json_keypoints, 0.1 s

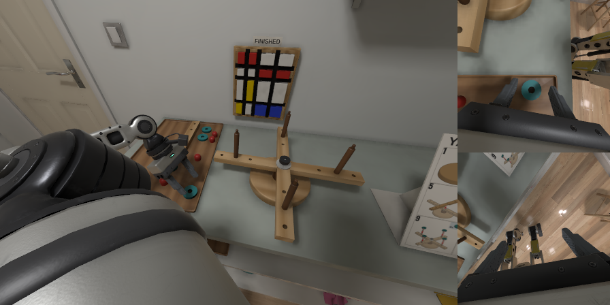R 363 -178 269, 0 0 -100, 0 -100 0, 110. L 209 393 64, 24 -44 -86, -88 -47 0, 63. Base. Head 49 41. Camera 95 64 475, 49 57 -66, 76 -65 0
{"right": {"points": [362.5, -178.4, 388.8, 362.6, -113.3, 268.9, 362.6, -243.3, 268.7]}, "left": {"points": [180.2, 446.7, 167.6, 172.6, 373.9, 63.9, 245.4, 413.0, 64.1]}, "base": [0.0, 0.0, 0.000], "head": [0.859, 0.721]}

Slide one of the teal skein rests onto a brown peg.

{"right": {"points": [362.5, -178.4, 388.7, 362.6, -113.3, 268.8, 362.6, -243.3, 268.6]}, "left": {"points": [178.9, 446.8, 153.7, 172.0, 374.1, 49.9, 244.4, 413.9, 50.1]}}
